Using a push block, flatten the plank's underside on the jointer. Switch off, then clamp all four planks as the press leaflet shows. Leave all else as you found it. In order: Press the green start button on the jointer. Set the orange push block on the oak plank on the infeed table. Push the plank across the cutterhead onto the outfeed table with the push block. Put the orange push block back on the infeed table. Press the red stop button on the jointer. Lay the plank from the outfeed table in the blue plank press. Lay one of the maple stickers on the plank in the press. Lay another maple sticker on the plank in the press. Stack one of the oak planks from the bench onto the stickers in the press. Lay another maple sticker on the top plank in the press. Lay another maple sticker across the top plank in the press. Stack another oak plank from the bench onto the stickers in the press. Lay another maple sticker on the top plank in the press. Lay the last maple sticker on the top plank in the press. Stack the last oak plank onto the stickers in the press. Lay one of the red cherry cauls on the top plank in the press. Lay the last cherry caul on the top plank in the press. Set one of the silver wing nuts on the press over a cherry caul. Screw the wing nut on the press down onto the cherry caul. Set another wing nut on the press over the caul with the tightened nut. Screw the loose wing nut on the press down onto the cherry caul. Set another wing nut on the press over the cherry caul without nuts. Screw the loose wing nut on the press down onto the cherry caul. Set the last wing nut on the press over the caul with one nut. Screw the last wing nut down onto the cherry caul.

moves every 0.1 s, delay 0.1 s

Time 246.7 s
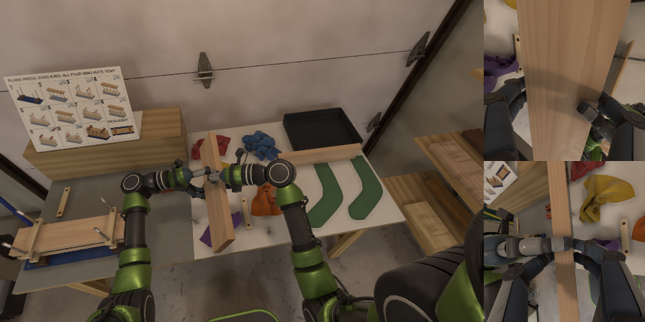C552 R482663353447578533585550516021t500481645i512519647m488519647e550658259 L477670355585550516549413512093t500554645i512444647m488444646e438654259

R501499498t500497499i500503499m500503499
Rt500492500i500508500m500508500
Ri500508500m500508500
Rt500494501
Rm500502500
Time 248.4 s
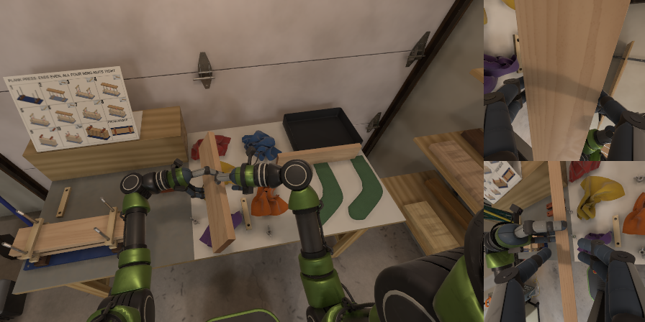C552 R493653346449579534586550513040t500471646i512528647m488528647e552658254 L474668356584551519549414513093t500553645i512443646m488443646e438654258

R564520513492519493500 L449484503496477505500
R568523512491521492500 L447487501494476505500
R570524509491522492500 L449491499493475504500
R571525505490523492500 L449493498493475504500
R572524501490523493500 L450495498492475504500
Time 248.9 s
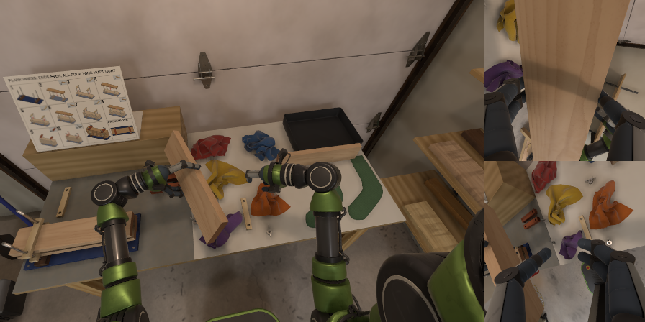C552 R519662351467588535590541483040t500471646i512528647m488528647e552658250 L453664357571558540546419535093t500553645i512443646m488443646e437656248

R571524496489524493500 L450497496492475504500
R571523492489524494500 L451498495492475504500
R570523487488524494500 L451499493493475504500
R569522483488523494500 L451499492493475505500
R566522478488523495500 L451500491493475504500
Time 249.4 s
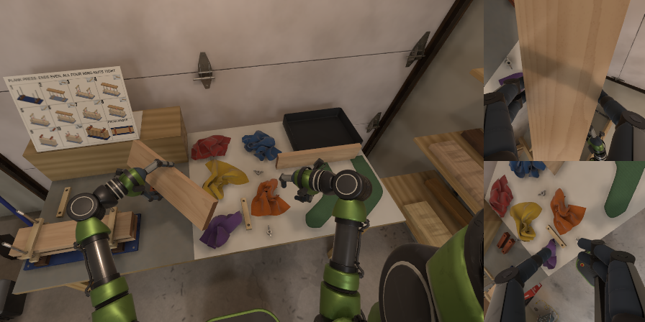C552 R547672348484594529581529450040t500471646i512528647m488528647e551658246 L433665356551567555535426558093t500553645i512443646m488443646e439657241

R564521475488524495500 L451501490493475504500
R562520471488524496500 L451502488494475504500
R559519468488524497500 L451503486494474504500
R548516471490520497500 L451504485494474505500
R531510480 L452505484494474505500
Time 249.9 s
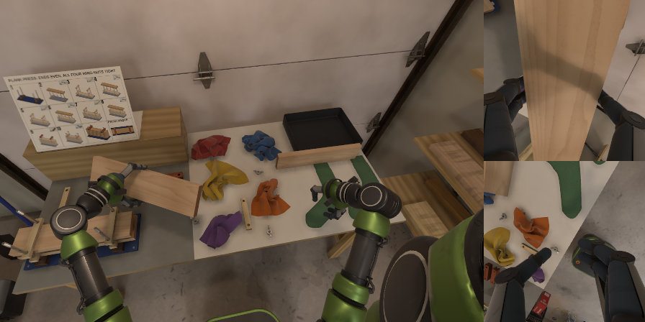C552 R571680337495599517562516423040t500471646i512528647m488528647e548657243 L413667353527574562515434573093t500553645i512443646m488443646e442658235

R515505489 L452506482494475505500
L452507481495475505500
L452508480495475506500
L452510478495475507500
L461508480496479506500
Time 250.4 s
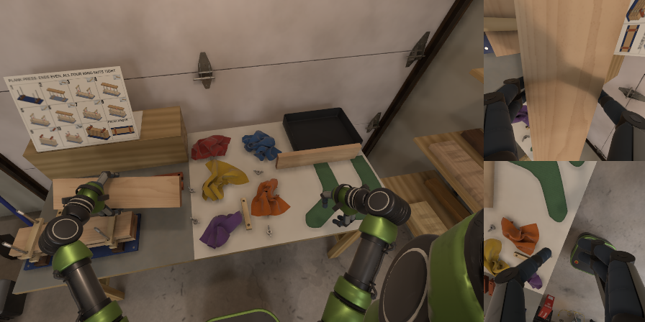C552 R575681335498599514558513420040t500471646i512528647m488528647e547657242 L391672345497580560491440580093t500553645i512443646m488443646e445658231

L475504486
L488501492499493502500
hold
L500498498
hold
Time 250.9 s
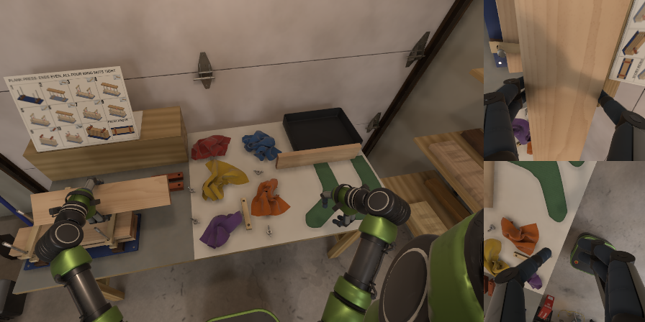C552 R575681335498599514558513420040t500471646i512528647m488528647e547657242 L386673343490581558486441580093t500553645i512443646m488443646e446658230

hold
L480499494
L459501489
L442502485
L435503483
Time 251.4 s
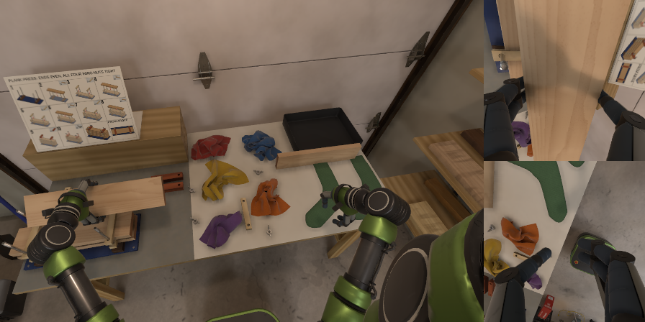C552 R575681335498599514558513420040t500471646i512528647m488528647e547657242 L377674341490581558486441580093t500553645i512443646m488443646e443658233

L433503482500500499500
L433503482
L434502482
L436503482
L448511485
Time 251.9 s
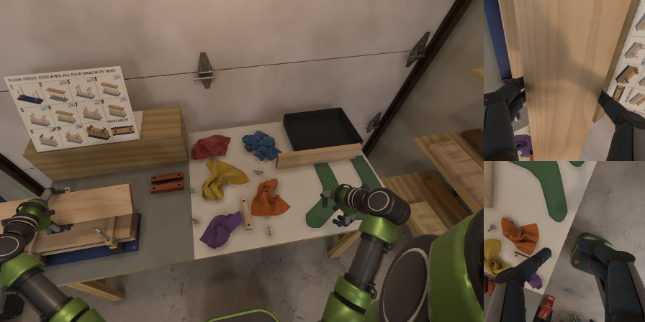C552 R575681335498599514558513420040t500471646i512528647m488528647e547657242 L350676335491581558485441579093t500553645i512443646m488443646e429656242

L462521489
L479531493
L491536496
L498538497
L501537498500500500500
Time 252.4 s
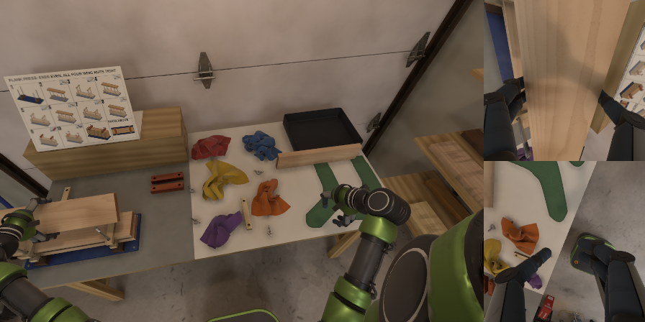C552 R575681335498599514558513420040t500471646i512528647m488528647e547657242 L340688332491581558485441580093t500553645i512443646m488443646e424655244

L502527498
hold
hold
hold
hold
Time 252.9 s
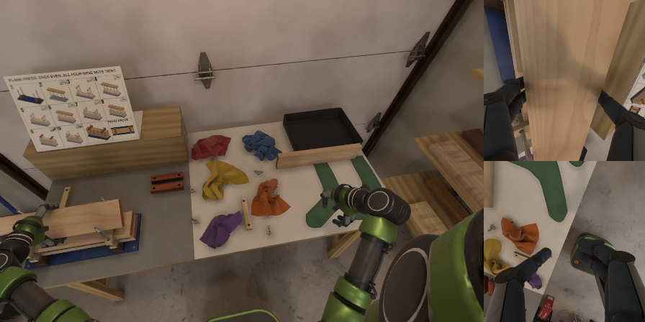C552 R575681335498599514558513420040t500471646i512528647m488528647e547657242 L340696332491581558485441580093t500553645i512443646m488443646e423655244

hold
hold
hold
L502496499
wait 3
L502503499493500499500
L502509500487500497500
L501513501481500496500
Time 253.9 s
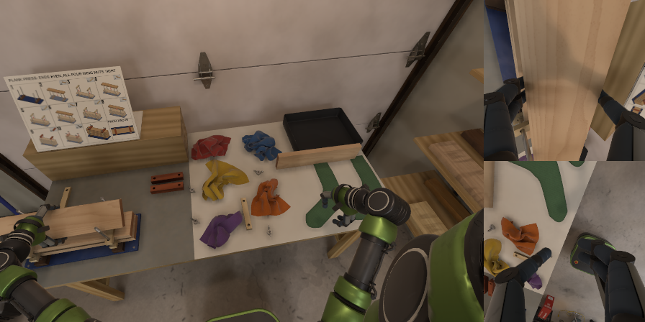C552 R575681335498599514558513420040t500471646i512528647m488528647e547657242 L341698332493585551485448584093t500553645i512443646m488443646e423655245

L501515501479500496500
L500514501478500496500
L501514501478500496500
L500513501478499496500
L500512500478499496500
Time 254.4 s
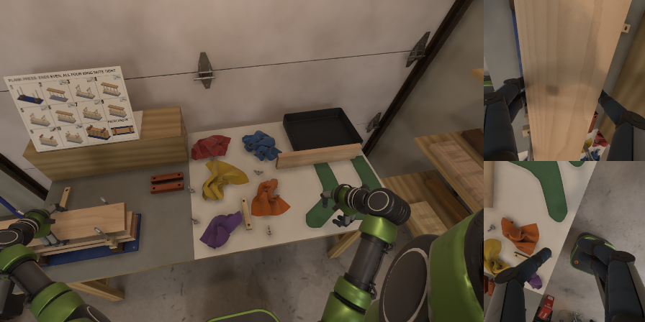C552 R575681335498599514558513420040t500471646i512528647m488528647e547657242 L341705333497596527483473595093t500553645i512443646m488443646e416652251

L501512500478499496500
L501512500479499496500
L501513500484499497500
L501513499
L501509499496499499500
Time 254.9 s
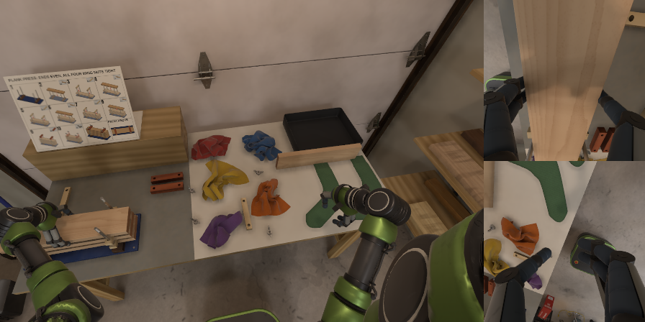C552 R575681335498599514558513420040t500471646i512528647m488528647e547657242 L341712333502600501482499598093t500553645i512443646m488443646e410647260

hold
hold
hold
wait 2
L502500499t500480500i500518501m500518501
Lt500501500i500501500m500501500
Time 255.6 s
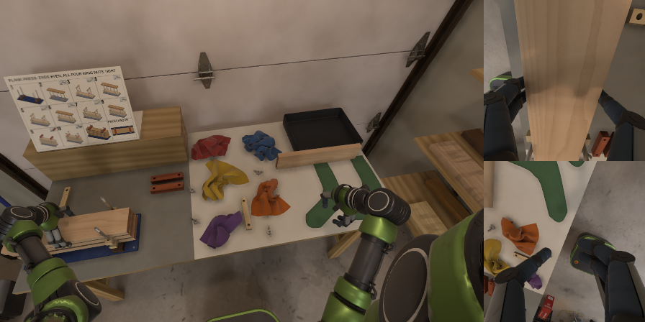C552 R575681335498599514558513420040t500471646i512528647m488528647e547657242 L340713333502600500482500598094t500554645i512443646m488443646e409646261

Lt500501500i500499500m500499500
Lt500502500i500497500m500497500
L501500499500500500500t500502500i500496500m500496500
Lt500509500i500493500m500493500
Lt500510500
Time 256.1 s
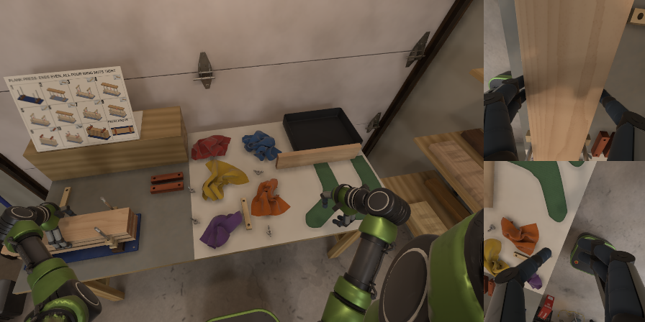C552 R575681335498599514558513420040t500471646i512528647m488528647e547657242 L340713333502600500482500598105t500559645i512438646m488438646e409646261

Lt500506500i500498500m500498500
hold
Lt500499501
hold
L501497500
L501488499
L501474499
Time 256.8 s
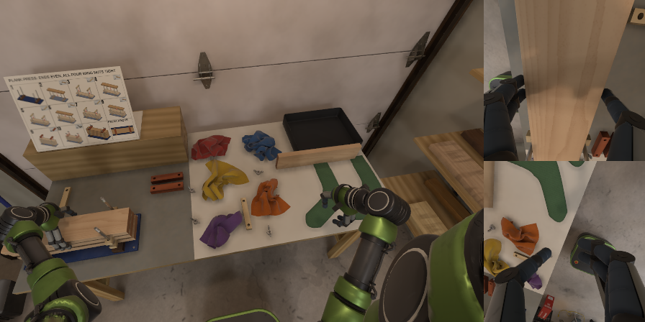C552 R575681335498599514558513420040t500471646i512528647m488528647e547657242 L340713333502600500482500598112t500565646i512436646m488436646e409646261

L501456499
L501441499
L501431499
L501426499
L501437499
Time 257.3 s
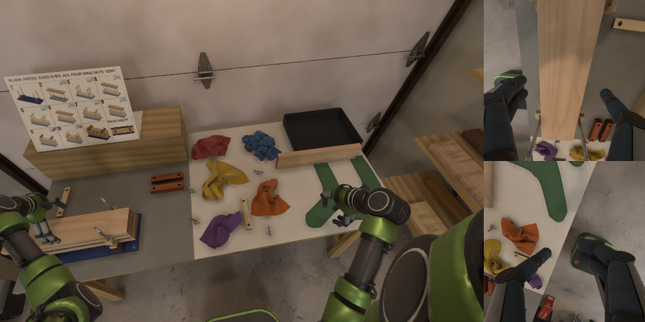C552 R575681335498599514558513420040t500471646i512528647m488528647e547657242 L340691333502600501482500598112t500565646i512436646m488436646e409646261

L501459499
L501480499
hold
hold
hold
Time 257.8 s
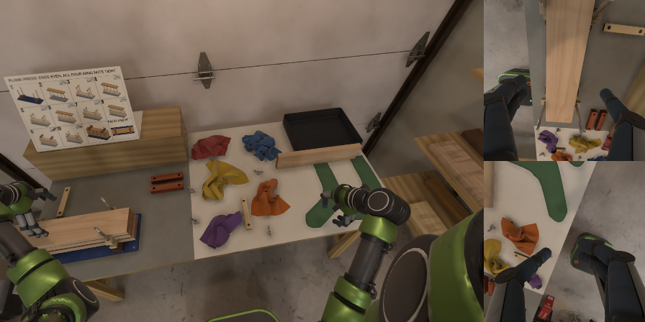C552 R575681335498599514558513420040t500471646i512528647m488528647e547657242 L341681333502600500482500598112t500565646i512436646m488436646e408645262

hold
hold
hold
L500500499
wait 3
L521501495502504502500t500496500i500505500m500505500
L541502490504508505500t500489500i500513500m500512500
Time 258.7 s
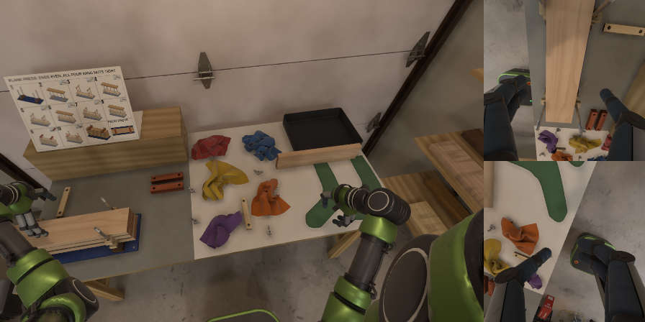C552 R575681335498599514558513420040t500471646i512528647m488528647e547657242 L343681332501600501483499599107t500562646i512439646m488439646e408646261

L557502483506511507500t500489500i500513500m500512500
L562499477506513508500t500489500i500512500m500512500
L560497469504515507500t500489500i500512500m500512500
L557495464500517506500t500489500i500513500m500512500
L553495460497517504500t500489500i500512500m500512500
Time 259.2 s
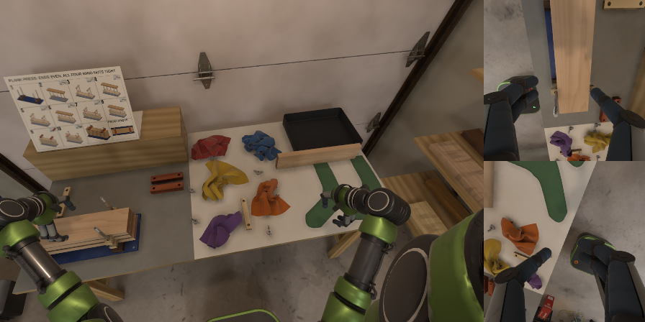C552 R575681335498599514558513420040t500471646i512528647m488528647e547657242 L363681324493599507501493600073t500546646i512457646m488456646e427655247

L552495458496517503500t500489500i500512500m500512500
L552497457498516502500t500488500i500512500m500512500
L553499457501514500500t500488500i500506500m500510500
L554501458505511497500t500495500i500505500m500505500
L551502462507508494500i500501500m500501500
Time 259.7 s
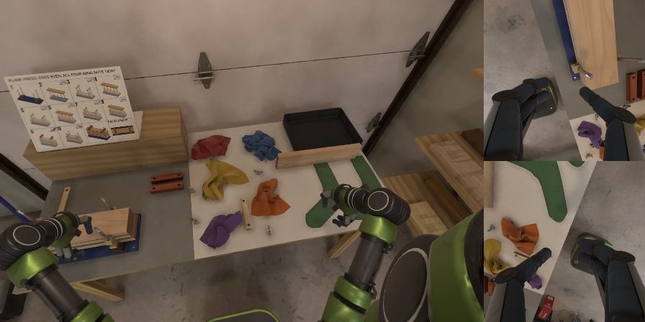C552 R575681335498599514558513420040t500471646i512528647m488528647e547657242 L384680308491599508521494597042t500530646i512470647m488471647e444658232

L537502472506505494500t500493498i500506499m500505499
L521501485t500497500i500502500m500502500
Lt500494498i500504499m500504499
Lt500501500i500500501m500500501
hold
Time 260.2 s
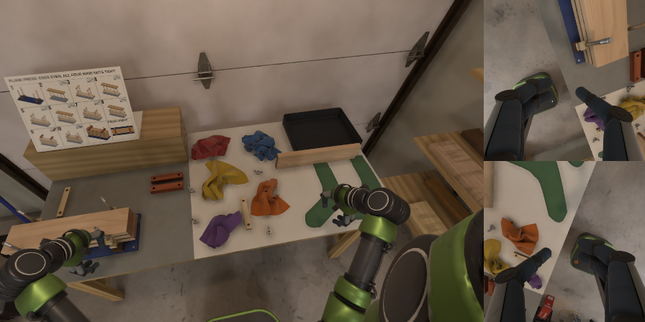C552 R575681335498599514558513420040t500471646i512528647m488528647e547657243 L393681301497599514525487596033t500525644i512475646m488475646e453657225

hold
hold
L501499498
B500503499
B500511494
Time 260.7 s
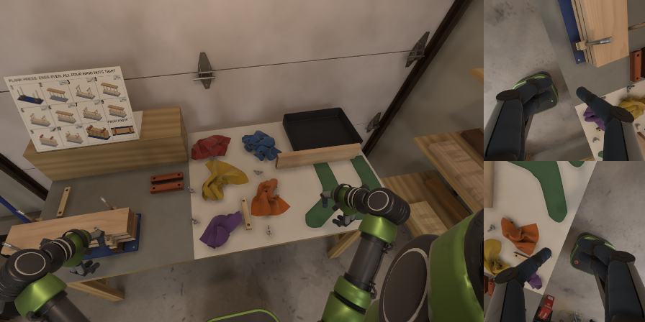C552 R575681335497599514558513420040t500471646i512528647m488528647e546657243 L393681301497599514525487596036t500527645i512474647m488474647e452657225

B501522488
B502534482
B503544477
B503552473
R497498499500501500500 B504558470
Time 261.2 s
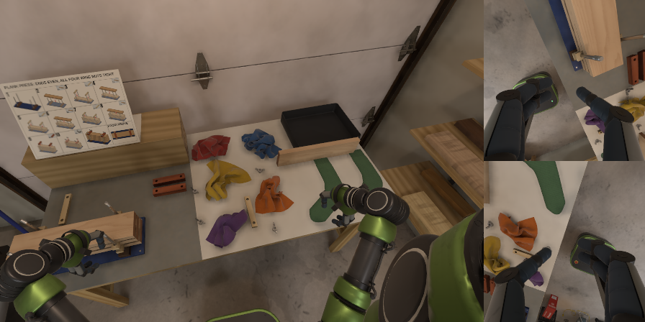C552 R574681335497599514558513420040t500471646i512528647m488528647e546657242 L392681301497599514525487596036t500527645i512474647m488474647e452657225

B504561467
B504562466
B504561467
B504559469
B504554472
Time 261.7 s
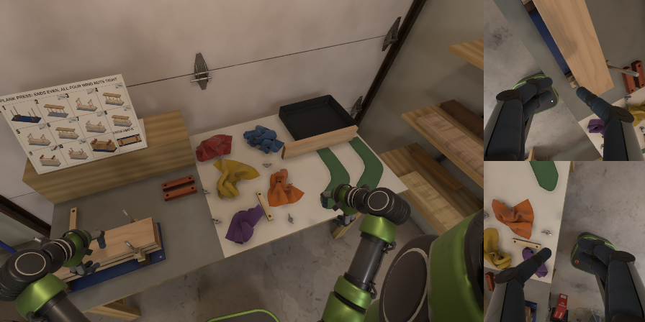C552 R575681336497599514558513419040t500471646i512528647m488528647e547657243 L393681301497599514525487596036t500527645i512474647m488474647e453657225

B503546475
B502536480
B501526486
B501515492
B500507496
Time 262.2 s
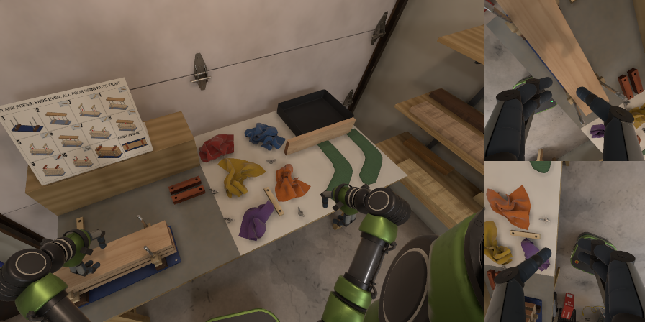C552 R576681336498599514558513419040t500471646i512528647m488528647e549657243 L394681301497599514525487596036t500527645i512474647m488474647e455657225

B498509495
B495519490
B493532483
B491543478
B490552474
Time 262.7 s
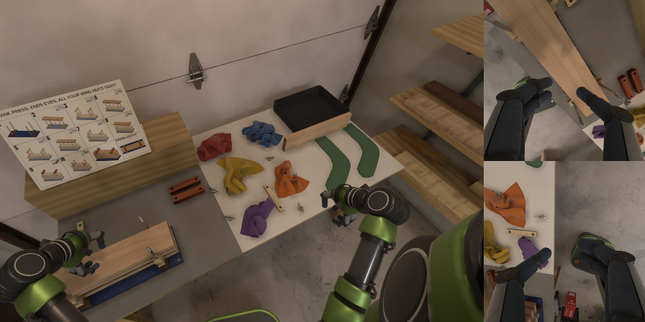C552 R573681335497599514558513419040t500471646i512528647m488528647e547657243 L392681301497599514525487596036t500527645i512474647m488474647e453657225

B489558470
B488562468
B488562467
B488560468
B489557470
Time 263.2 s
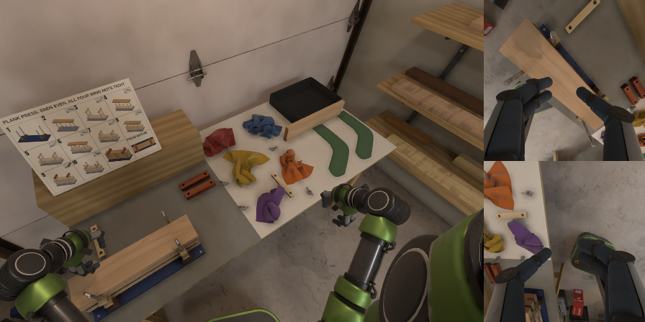C552 R575681335497599514558513419040t500471646i512528647m488528647e550657245 L393681301497599514525487596036t500527645i512474647m488474647e456657226

B490552473
B492544477
B493535482
B495524487
B497512493
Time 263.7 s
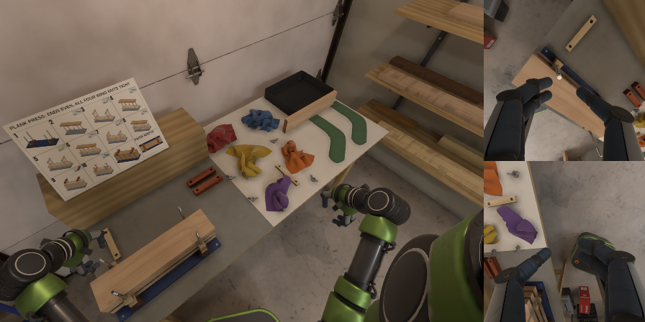C552 R576681336498599514558513419040t500471646i512528647m488528647e549657244 L394681302498599514525487596036t500527645i512474647m488474647e455657226

hold
hold
hold
hold
hold
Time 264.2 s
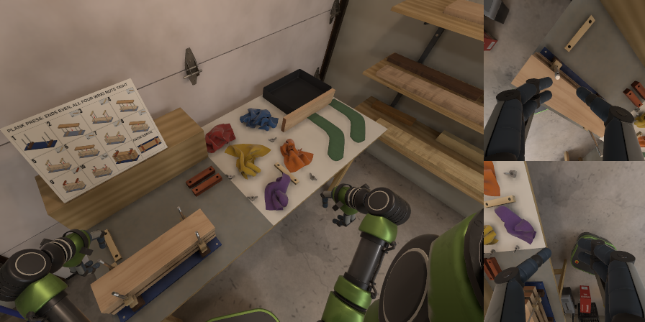C552 R574681335497599514558513419040t500471646i512528647m488528647e546657242 L393681301497599514525487596036t500527645i512474647m488474647e452657224

hold
hold
R501500499
hold
hold
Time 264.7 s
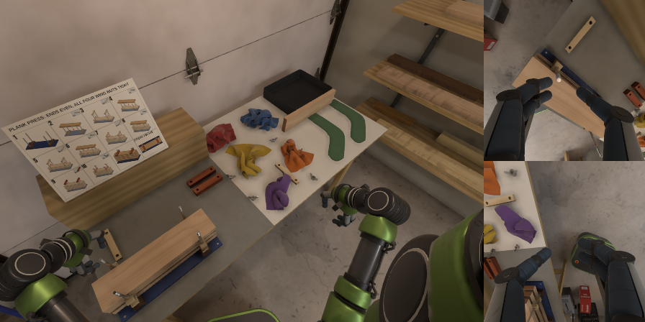C552 R575681335497599514558513419040t500471646i512528647m488528647e547657243 L393681301497599514525487596036t500527645i512474647m488474647e453657225

hold
hold
L499497499
L494485499498501499500
L486475502497503499500
